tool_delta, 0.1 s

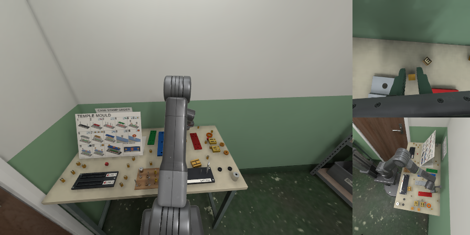R 63 648 782, -10 90 42, 97 0 24, 21. Base. Camera 678, 0 56 83, 100 0 0

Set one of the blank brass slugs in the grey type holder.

R500500503 B500500500
